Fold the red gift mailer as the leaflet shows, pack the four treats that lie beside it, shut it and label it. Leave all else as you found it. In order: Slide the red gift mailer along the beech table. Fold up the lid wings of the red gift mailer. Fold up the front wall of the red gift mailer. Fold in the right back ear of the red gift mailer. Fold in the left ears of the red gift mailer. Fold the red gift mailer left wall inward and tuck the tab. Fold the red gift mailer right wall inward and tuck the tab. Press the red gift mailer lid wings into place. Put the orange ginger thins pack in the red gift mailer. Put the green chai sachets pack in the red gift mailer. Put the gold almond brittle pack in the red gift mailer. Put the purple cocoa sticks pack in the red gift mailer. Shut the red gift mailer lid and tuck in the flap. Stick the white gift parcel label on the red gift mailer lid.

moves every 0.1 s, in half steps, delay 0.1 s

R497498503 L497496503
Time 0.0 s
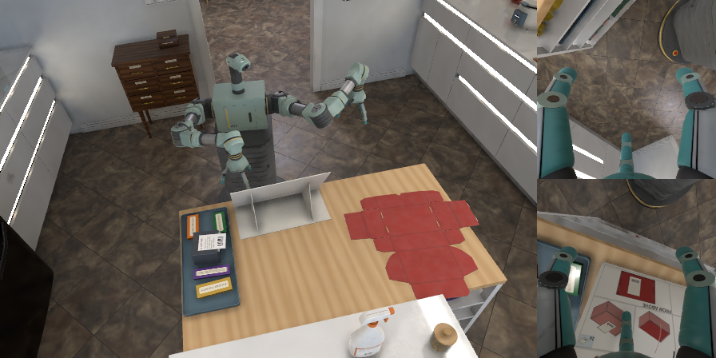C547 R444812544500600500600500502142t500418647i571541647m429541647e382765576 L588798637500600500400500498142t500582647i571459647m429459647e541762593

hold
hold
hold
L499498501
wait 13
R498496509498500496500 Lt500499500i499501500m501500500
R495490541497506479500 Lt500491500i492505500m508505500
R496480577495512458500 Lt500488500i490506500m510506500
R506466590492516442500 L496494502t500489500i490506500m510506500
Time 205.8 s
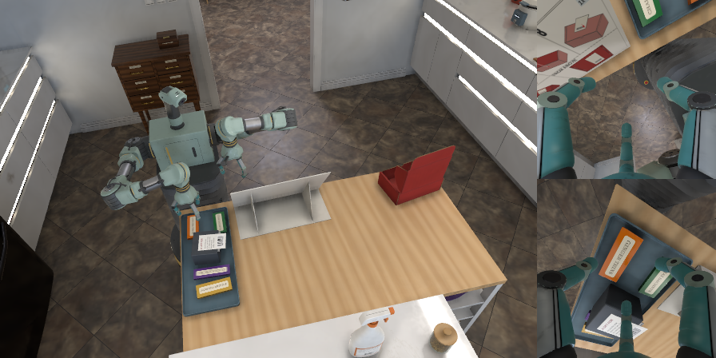C547 R392817505500600500599500514090t500447647i546527647m454526647e324775497 L441795545500600500402500478097t500556647i549472647m451472647e500753578

R500604503500494500500
R499604501
R497588503
R497564503
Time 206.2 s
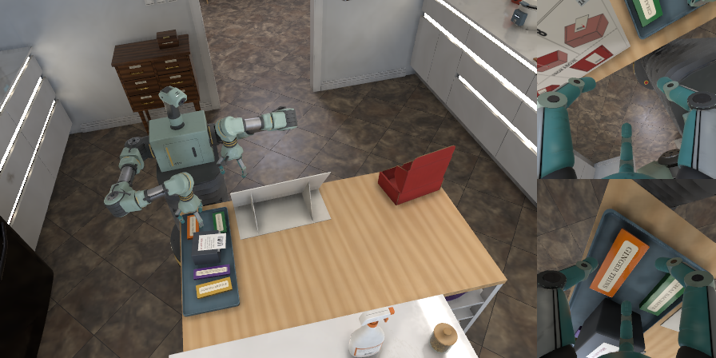C547 R392833505500600500599500517090t500447647i546527647m454526647e324785496 L441795545500600500402500478097t500556647i549472647m451472647e500754578

R497536503
hold
hold
R499500501500498500500
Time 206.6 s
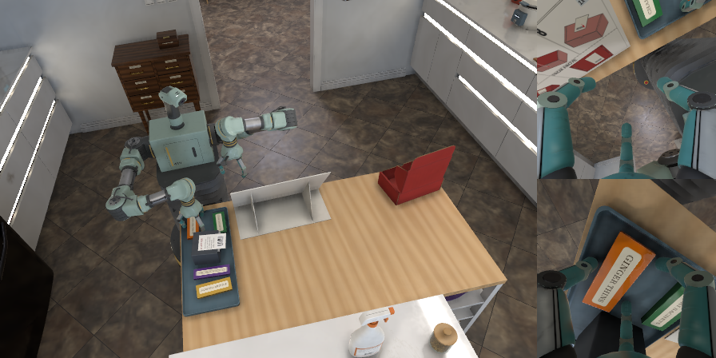C547 R392840506500600500599500517090t500447647i546527647m454526647e323791495 L441795545500600500402500478097t500556647i549472647m451472647e500753578

hold
R499498501
hold
Rt500508500i493496500m507496500
R496496502t500512500i490494500m510494500
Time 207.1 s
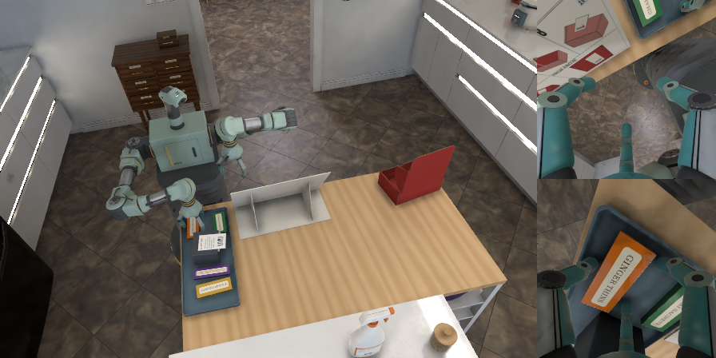C547 R392840506500600500598500518090t500447647i546527647m454526647e323791495 L441795545500600500402500478097t500556647i549472647m451472647e500753578

Rt500512500i490494500m510494500
R493496502t500512500i490494500m510494500
R493498502t500498500i490494500m510494500
R492498501t500504499i496496499m504497499
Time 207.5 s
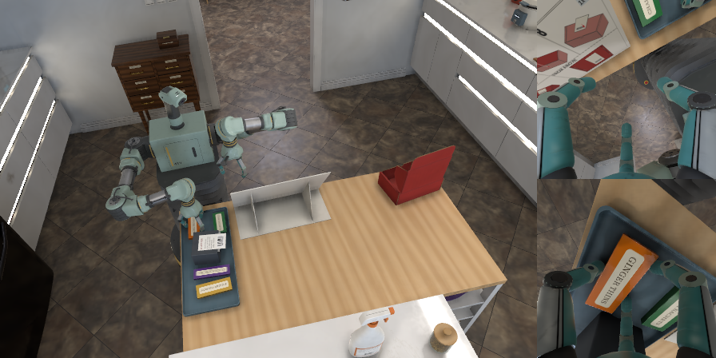C547 R392840506500600500598500518069t500457647i537522647m464521647e323791495 L441795545500600500402500478097t500556647i549472647m451472647e500753578

Rt500513497i489492497m512491496
Rt500524494i483488493m517488493
Rt500525493i481486492m519485492
Rt500527493i483485493m519482492
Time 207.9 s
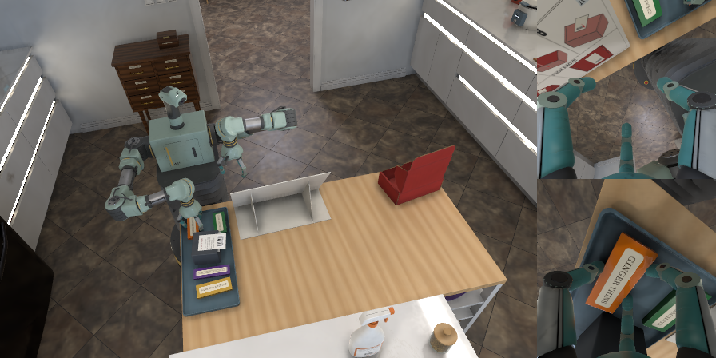C547 R391840505500600500598500518060t500457647i529520646m471520646e322791495 L441795545500600500402500478097t500556647i549472647m451472647e500753578

Rt500525493i492484495m510482494
Ri489486495m512486494
Ri491487495m510486494
hold
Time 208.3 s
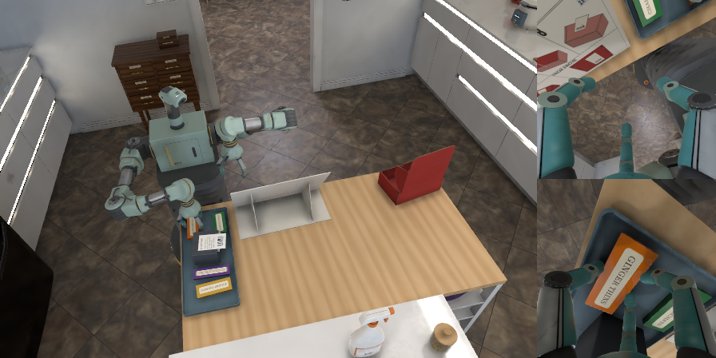C547 R391840505500600500598500518048t500457647i519519643m481519643e322791495 L441795545500600500402500478097t500556647i549472647m451472647e500753578

R499494501i493486495m507485495 Lt500498500i498501500m502501500
R499482504 Lt500495500i495503500m505503500
R496462507 Lt500498500i498501500m502501500
R488426519i493484495e499462501 Lt500495500i494504500m506503500
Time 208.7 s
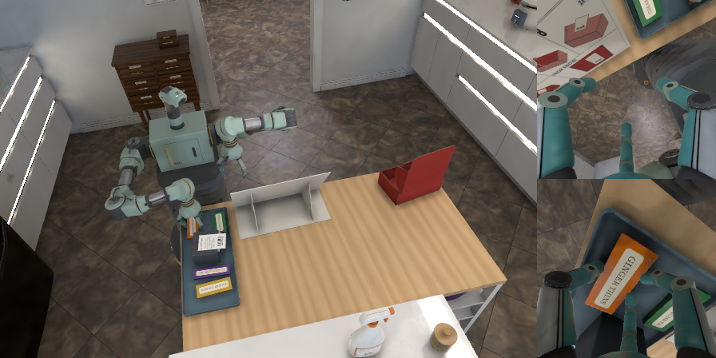C547 R391839505500600500598500518048t500457647i519519643m482519643e322791495 L441795545500600500402500478093t500554647i547473647m453473647e500753578

R478400528499494499500e496440504 L496498502t500501500i501499500m499499500
R466406529499484499500 L490498499
R459432522500474500500i494484495m506484495 L486500495
R454458513500468500500 L483500493
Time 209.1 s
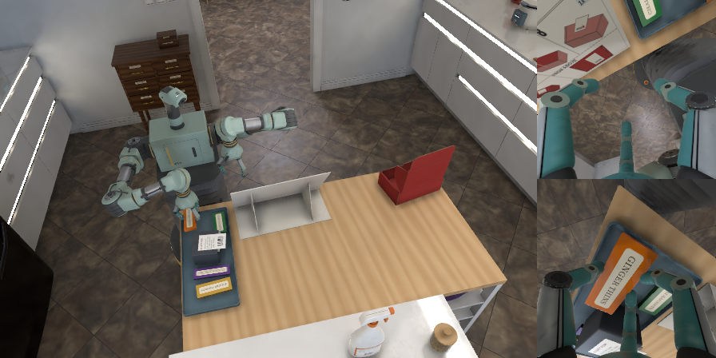C547 R388826509500600500598500521047t500457647i519519643m482519643e321783496 L441795545500600500402500478090t500553647i545474647m455474647e500753577

R452468509501464501500 L480502490i501500500
R451472507500462500500 L472502483500500497500
R452476509500462500500i494483495m505483495 L462504480
R450480509500462500500 L453506475500502497500
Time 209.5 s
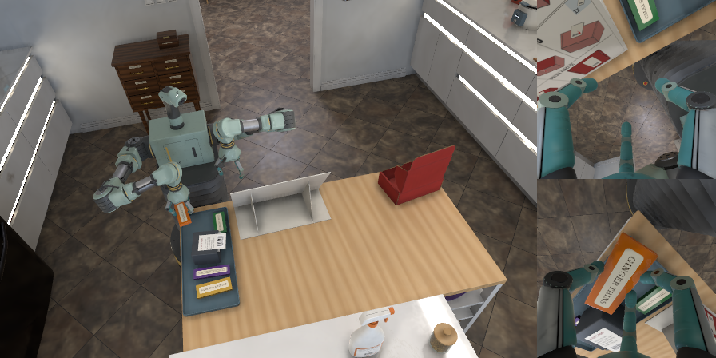C547 R381820511500600500592500540048t500457647i519519643m482519643e314777496 L438795543500600500402500478092t500554647i547473647m453473647e498753574

R451482507500462500500 L450508472500502497500
R451482507499460501500 L449508471501502496500
R451480507499460501500 L450508469
R451480507500460500500i495482495 L449508471
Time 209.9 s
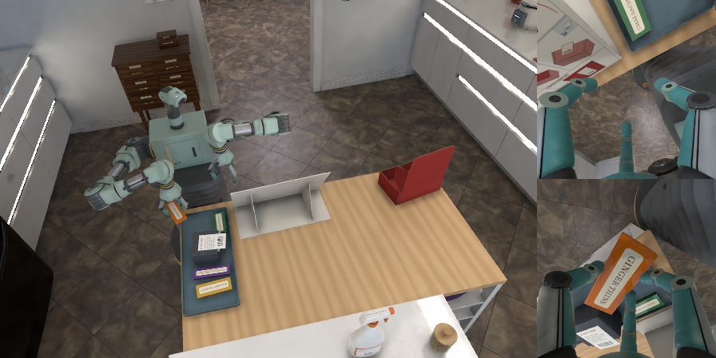C547 R373817511500600500581500559048t500457647i519519643m482518643e306774498 L431797539502600501402502479092t500554647i547473647m453473647e492751565

R451482507501460501500 L451508470500502497500
R451482507500460500500m504483496 L453508469
R451482507500460500500 L457510464500502497500
R451482507500462500500 L458512463500500497500
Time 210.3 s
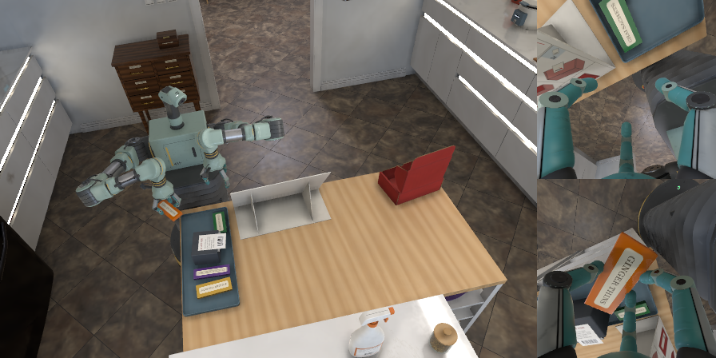C547 R365814512500600500565500576048t500457647i519518643m482518643e298771500 L423799533504600501402504480092t500554647i547473647m453473647e485750557

R452480509500462500500 L462514461500500497500
R452482509500462500500 L469514459500502497500
R452482509500460500500 L479516455500502497500
R454482507499460501500i496482496m503483496 L486518453
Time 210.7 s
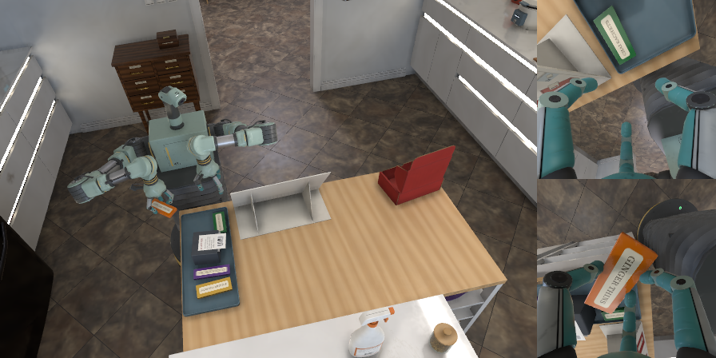C547 R357812513501600500546500589048t500457647i519518643m481518643e290769503 L416801526506600501402506480092t500554647i547473647m453473647e478750550

R454482507500460503500 L491520450500500497500
R454480507499460501500 L497522452
R454480507500460500500 L504526453
R452480509500460500500 L510528455499502499500
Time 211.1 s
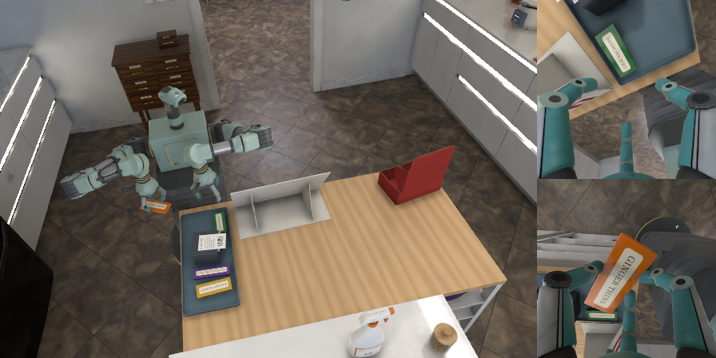C547 R349809514500600500524500597048t500456647i519518644m481518643e282766507 L414805518507600502402508481092t500554647i547473647m453473647e474751545

R452480509500462500500 L513530458
R452482509500462500500i497482495m502483496 L516534466499502499500
R454482507500462500500 L521540476
R454482507500460500500 L526544483
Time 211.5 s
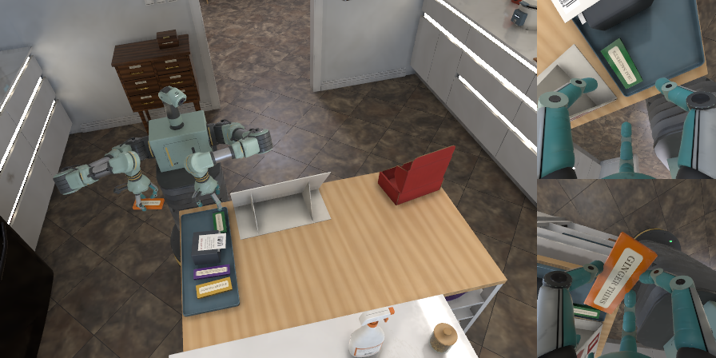C547 R341806515500600500502500600048t500456647i519518644m481518643e273765512 L416810510508600502402508482092t500554647i547473647m453473647e473754543

R457482507500462500500 L528542487
R469486508500472500500 L521530494
hold
Ri498481495m501483496 L504504501
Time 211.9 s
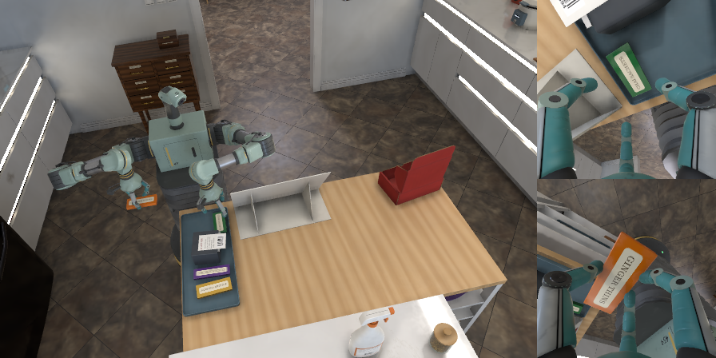C547 R334804516501600500481500598048t500456647i519518643m481517643e266764517 L420817508508600502402509482092t500554647i547473647m453473647e476758543

hold
hold
hold
hold
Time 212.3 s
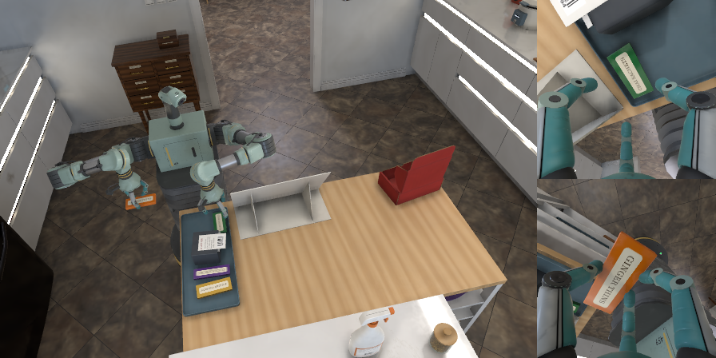C547 R333804516501600500479500598048t500455647i519517643m481517643e266764517 L421818507508600501402509482092t500554647i547473647m453473647e476759543

Ri499482496m500484497
R503496503 L502496504
R504496504
hold
L503498503
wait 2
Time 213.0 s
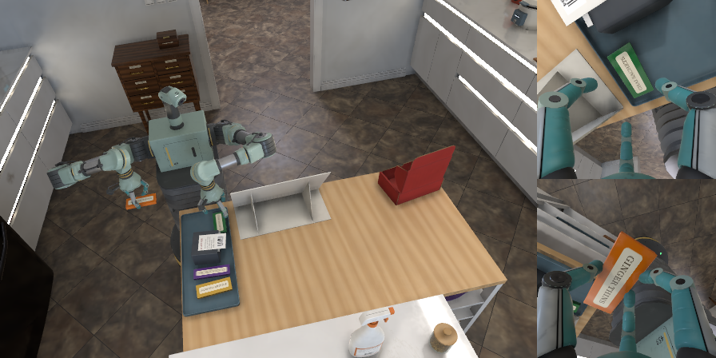C547 R334803516501600500479500598048t500455647i519517643m481517644e266763517 L421818508508600501402508482092t500554647i547473647m453473647e476759543

hold
L497532503
L495566503
L495592503
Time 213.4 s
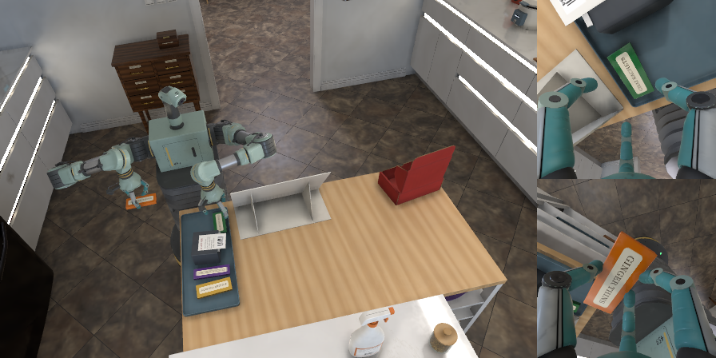C547 R334803516501600500479500598048t500455647i519517643m481517644e266763517 L421820508508600501402509482092t500554647i547473647m453473647e477759543

L496592502
L499576501500500503500
L500558503
L502534504
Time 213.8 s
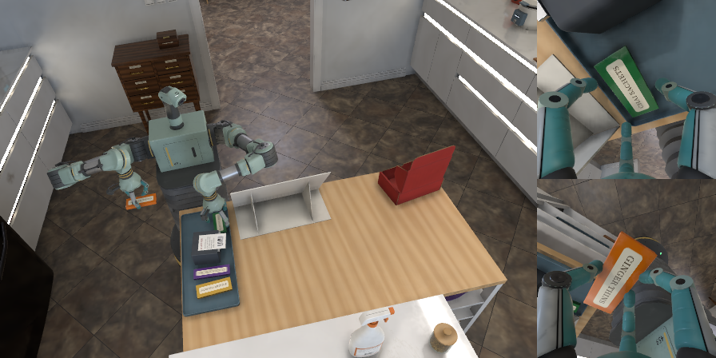C547 R334804516501600500479500598048t500455647i519517643m481517644e266763517 L420835508508600502402508482092t500554647i547473647m453473647e477769539

L500516503499500501500
hold
hold
hold
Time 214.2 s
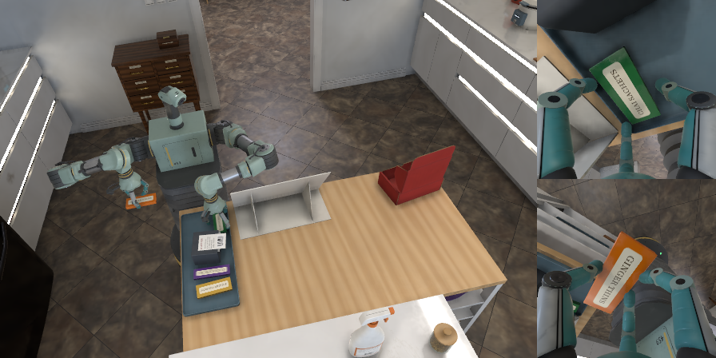C547 R334803516501600500479500598048t500455647i519517643m481517644e266763517 L420838508508600501402508482092t500554647i547472646m453473647e478772539

L496502502
L492504501502500504500
L486506501502500507500
L483506498499500510500
L484506500498500511500
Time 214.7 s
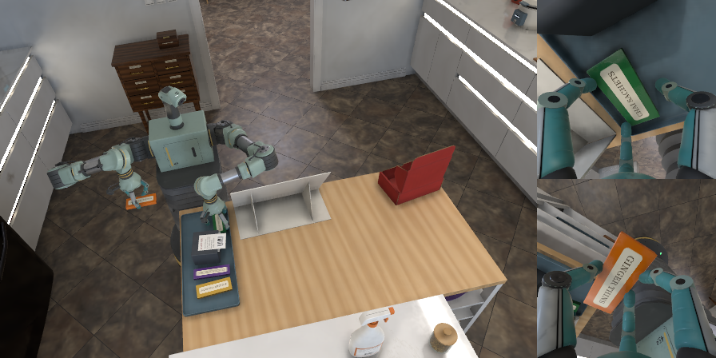C547 R334804516501600500479500598048t500455647i519517643m481517644e266763517 L418838507506600501402506481093t500554647i547472646m453472647e477773538

L486506501498500511500m500501500
L492506501i500504501
Li499502500
L499498501i499500500
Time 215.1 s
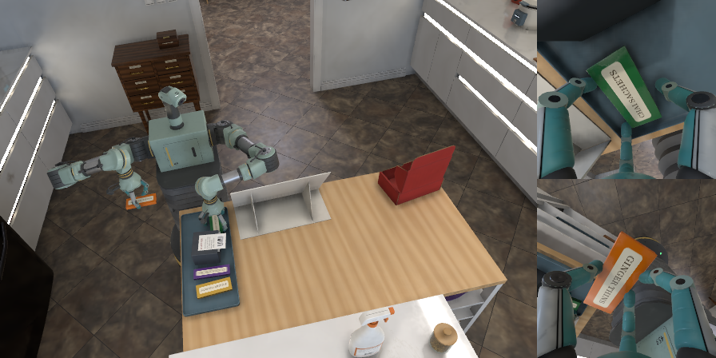C547 R334804516501600500479500598048t500455647i519517643m481517644e266763517 L416840507501600500402501481093t500554647i547473647m453473647e478775538

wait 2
Lt500493500i493504500m507504500
Lt500489500i490506500m510506500
Lt500489500i490506500m510506500
Lt500488500i490506500m510506500
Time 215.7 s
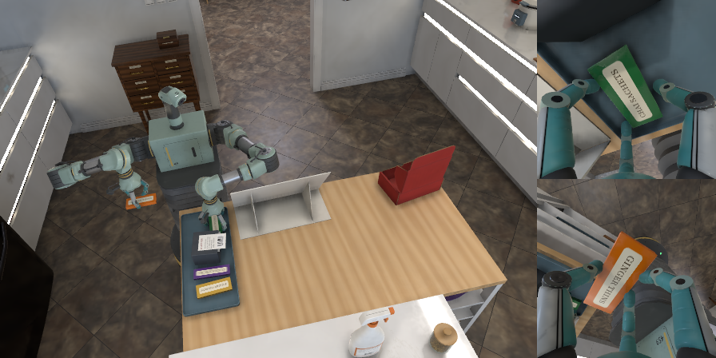C547 R334803516501600500479500598048t500455647i519517643m481517644e266763517 L416840507500600500402500481081t500548647i542476647m458476647e479775538

Lt500497499i496503499m504503499
Lt500489497i488508497m512508497
Lt500481495i480514493m520514493
Lt500478494i479516492m520515493
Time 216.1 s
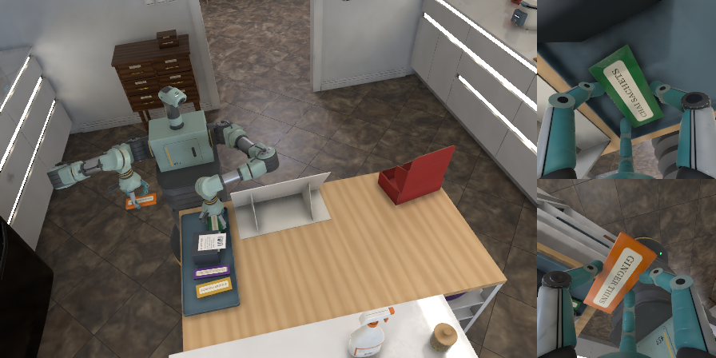C547 R334803516501600500479500598048t500455647i519517643m481517644e266763517 L416840507500600500402500481070t500545647i535478646m465478646e478775538

Lt500473493i482517493m517516493
Lt500474493i491517496m509516496
L502496504i496517497m504517497
Li498519497m501517498
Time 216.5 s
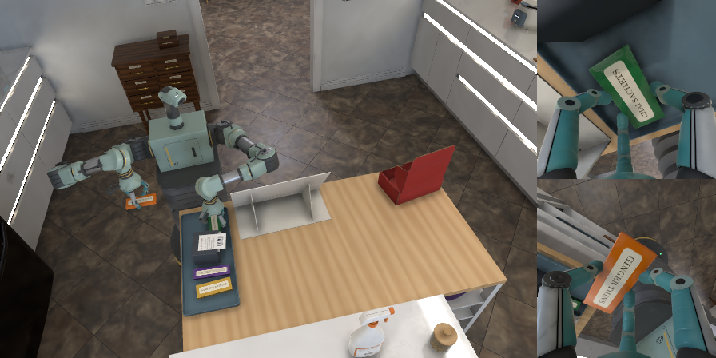C547 R334804516501600500479500598048t500455647i519517643m481517644e266763517 L416840507500600500402500481052t500544647i521480643m479481643e478775538

hold
Li499519496m501518496
L501498501i500520496m500519496
hold
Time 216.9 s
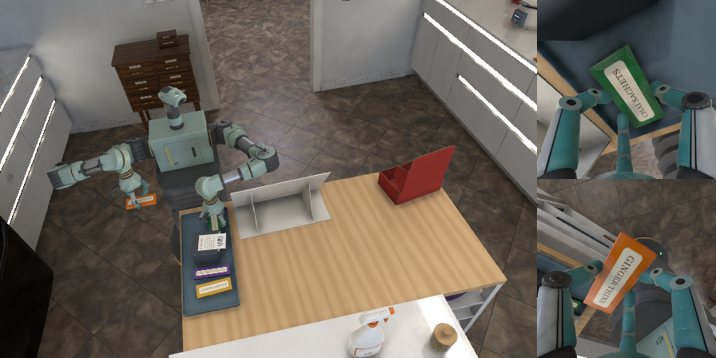C547 R334804516501600500479500598048t500455647i519517643m481517644e266763517 L416840507500600500402500481052t500545647i521481644m478481644e479775539

Li502520496m498518497
hold
Lm497518497
hold
L500494503
L499482504
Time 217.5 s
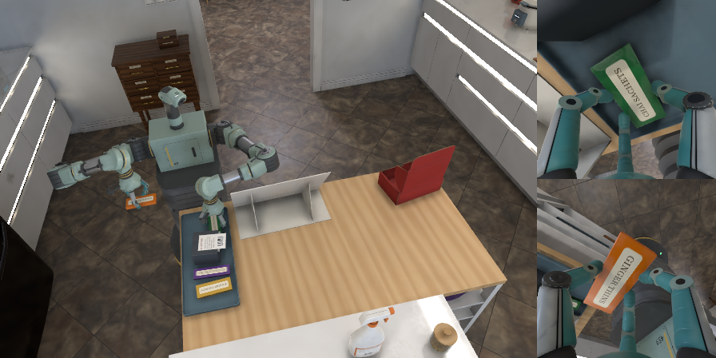C547 R334804516501600500479500598048t500455647i519517643m481517644e266763517 L416840507500600500402500481053t500547647i522483644m478483644e479775539

L495464509
L478434525
L462410543500494500500
L460400561500474500500
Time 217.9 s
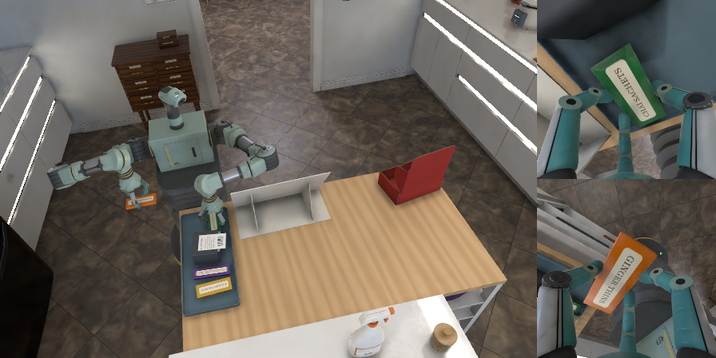C547 R334804516501600500479500598048t500455647i519517643m481517644e266763517 L415835508500600500402500481053t500547647i522483644m478483644e478773539

L469406569500452500500i503519497
L483416570500434500500
L490426569501424501500
L496430568501422501500
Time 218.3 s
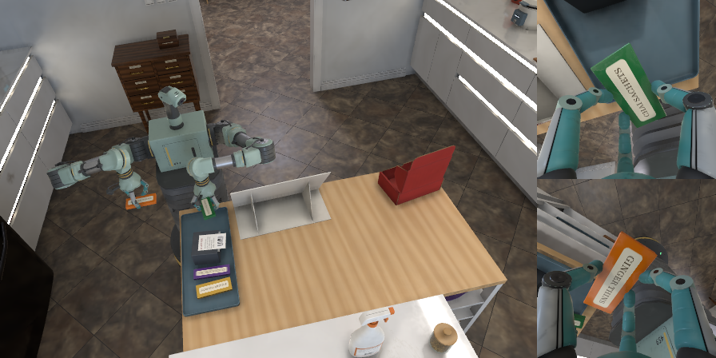C547 R334804516501600500479500598048t500455647i519517643m481517644e266763517 L409820518500600500408500461053t500547647i522483644m478483644e476764540

L501436565501420501500
L518444558500420500500
L536456550500420500500
L552468541500420500500
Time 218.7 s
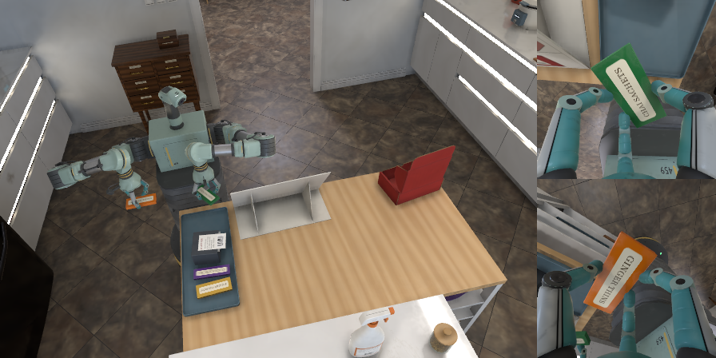C547 R334804516501600500479500598048t500455647i519517643m481517644e266763517 L409809529500600500435500424053t500547647i522483644m478483644e477759544

L563474537500420500500
L569478534501422499500
L572478534500422500500
L570478535500422500500
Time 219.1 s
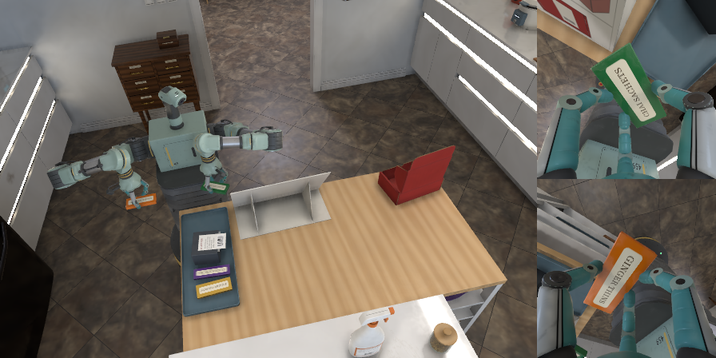C547 R334804516501600500479500598048t500455647i519517643m481517644e266763517 L419804535500600500475500403053t500547647i522483644m478483644e486758552

L566480534500424500500
L545486524501446499500m496517498
L525492514
hold
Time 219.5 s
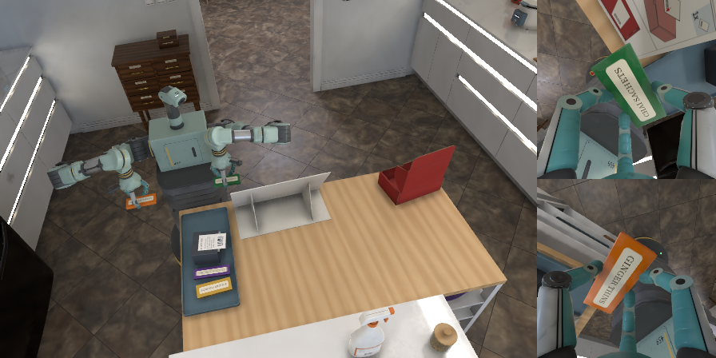C547 R334803516501600500479500598048t500455647i519517643m481517644e266763517 L430801540500600500517500402053t500547647i522483644m478483644e494759562

Rt500528492i500482497m499483497 L501496501500498500500
hold
hold
B500502500
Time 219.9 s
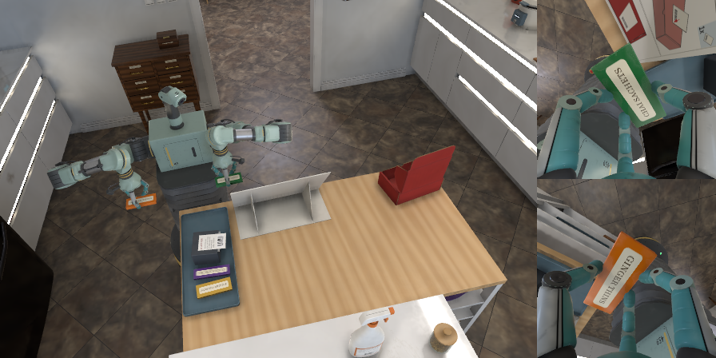C547 R334804516501600500479500598048t500455647i519517644m481517644e266763517 L431801540500600500521500402053t500547647i522483644m478483644e495759562

B500508501
B500517501
R506496502 L504500504 B500527501
B500537502
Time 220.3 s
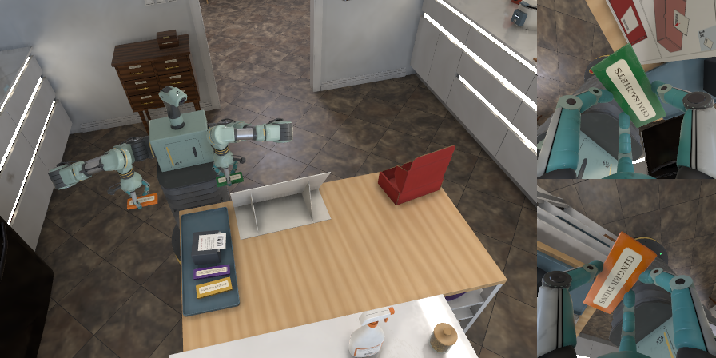C547 R336804516501600500478500598048t500455647i519517644m481517644e269763518 L433801541500600500521500402053t500547647i522483644m478483644e498759563

B500545503
B501552503
B501558503
B500564504
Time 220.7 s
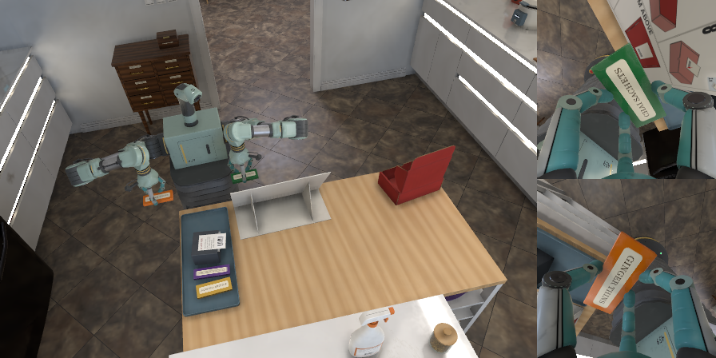C547 R355803520501600500478500597048t500455647i519517644m481517644e287763520 L451801545500600500522500403053t500547647i522483644m478483644e516759568

B500568504
B500571505
B500573505
B500573505
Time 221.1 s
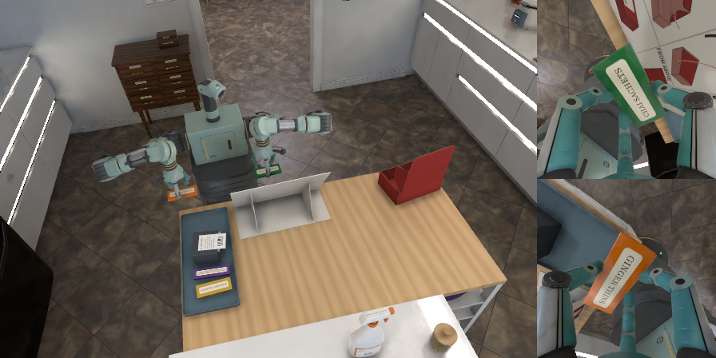C547 R382803526501600500477500597048t500455647i519517644m481517644e315763525 L479801552500600500523500403053t500547647i522483644m478483644e543759575

B501572504
B500570504
B500566504
B500561504
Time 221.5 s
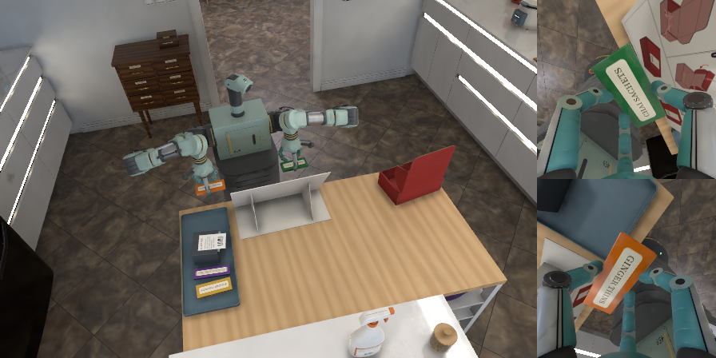C547 R413803532501600500475500597048t500455647i519517644m481517644e345763531 L509801560500600500524500403053t500547647i522483644m478483644e572759584

B501555503
R496498502500500500500 B500548503
B500540502
B500531502
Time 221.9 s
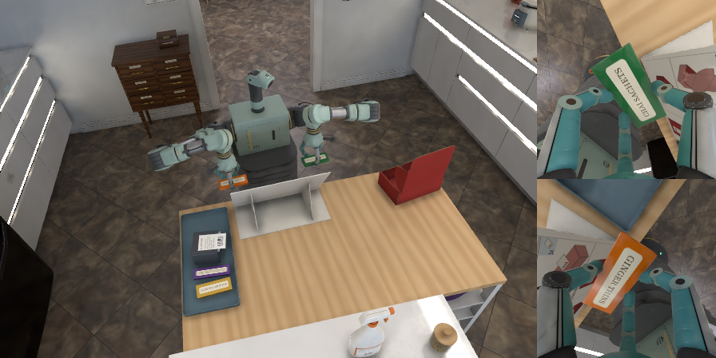C547 R437803538500600500474500597048t500455647i519517644m481517644e368763536 L532801566500600500525500403053t500547647i522483644m478483644e595759591

R493498502 B501522501
B500513501
B500506500
B500507501
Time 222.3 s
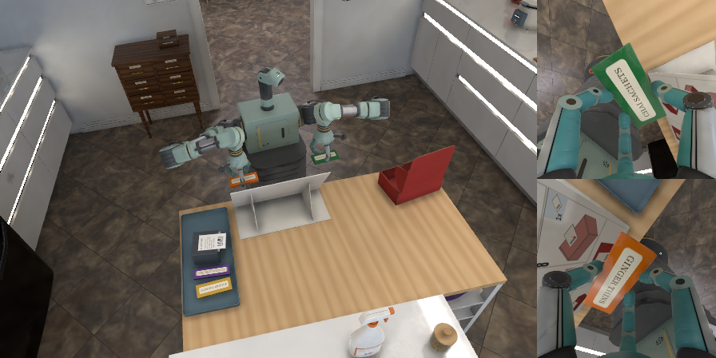C547 R446803540500600500474500597048t500455647i519517644m481517644e378763538 L542801569500600500526500403053t500547647i522483644m478483644e604759593

B501515501
B502525501
B502535502
B503543503
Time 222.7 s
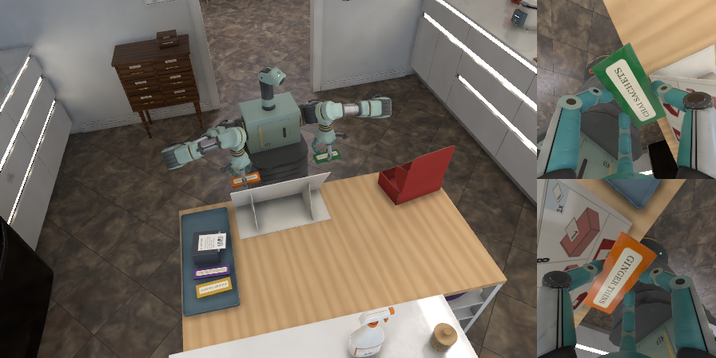C547 R450804541501600500474500597048t500455647i519517644m481517644e384763539 L546801570501600500526500403053t500547647i522483644m478483644e610759595

B503551504
B504557504
B504562504
B504566504
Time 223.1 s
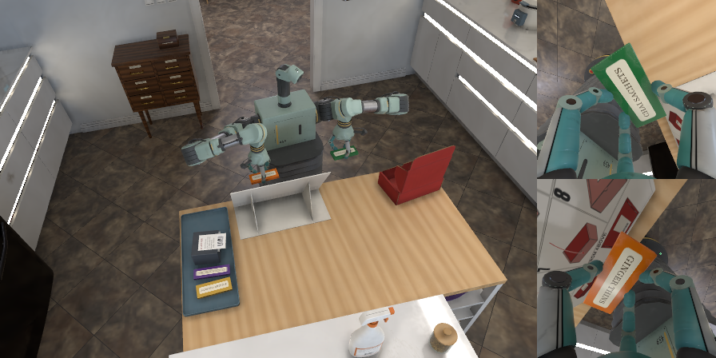C547 R472803545500600500473500596048t500455647i519517644m481517644e405763542 L567801575500600500527500404053t500547647i522483644m478483644e630759601

B504570504
B504572505
B504573505
B504573505
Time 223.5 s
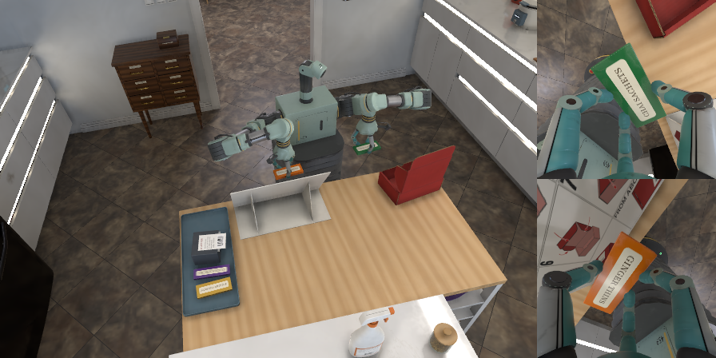C547 R501803551500600500472500596048t500455647i519517644m481517644e434763547 L596801582500600500528500404053t500547647i522483644m478483644e658759608

B504571504
B504568505
B504563504
B504558504
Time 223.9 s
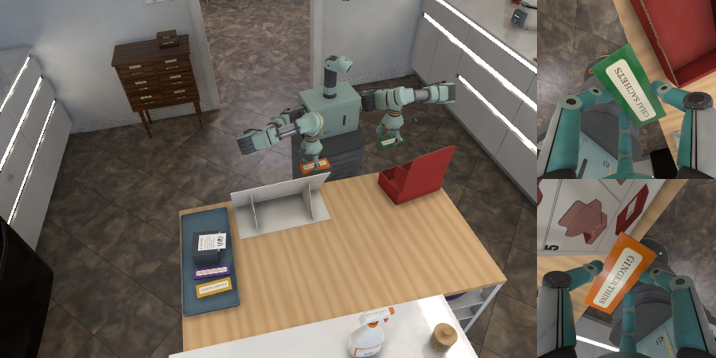C547 R531803557500600500470500596048t500455647i519517644m481517644e463763552 L626801589500600500529500404053t500547647i522483644m478483644e687759617

B503552503
B503545503
B502536502
B502528502
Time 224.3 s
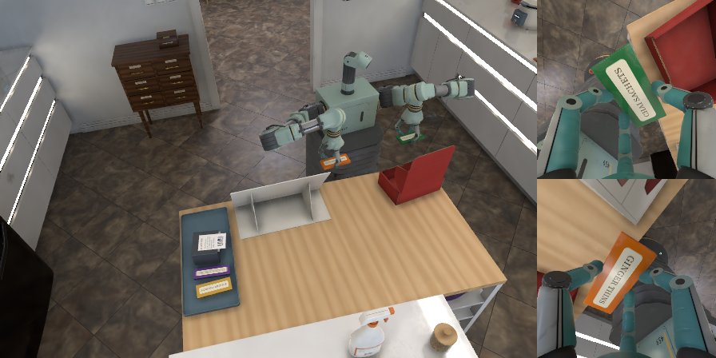C547 R554803562500600500470500595048t500455647i519517644m481517644e485763557 L648801595500600500530500405053t500547647i522483644m478483644e709759623

B501519502
B501510501
hold
hold
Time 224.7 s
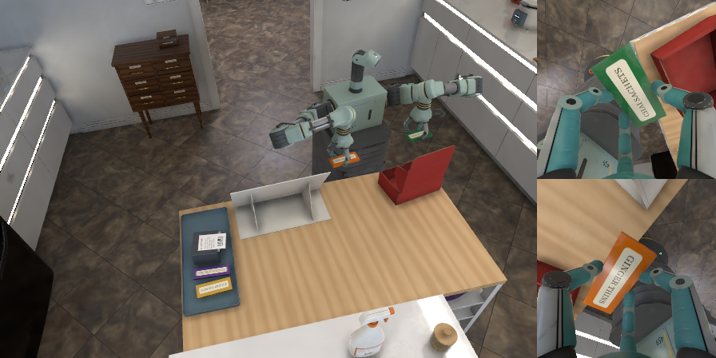C547 R562803564500600500469500595048t500455647i519517644m481517644e494763559 L656801598500600500531500405053t500547647i522483644m478483644e717759626

hold
hold
hold
L476514473500498500500
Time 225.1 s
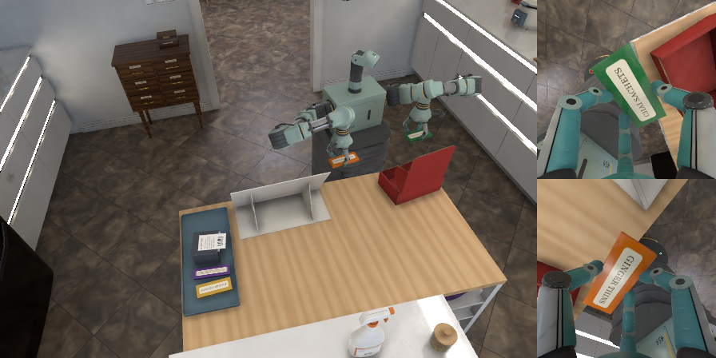C547 R561803564500600500469500595048t500455647i519517644m481517644e494763558 L656801598500600500531500405053t500547647i522483644m478483644e717759626

L448530441500496500500
L425542415500496500500
L420546406500496500500
L425546404500496500500
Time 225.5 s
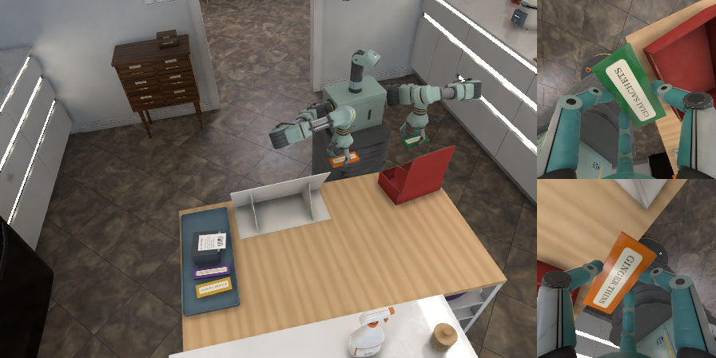C547 R562803564500600500469500595048t500455647i519517644m481517644e495763558 L650805590500600500532500405053t500547647i522483644m478483644e712760617

L433544404497494500500
L457536395
L482530388
L509534390
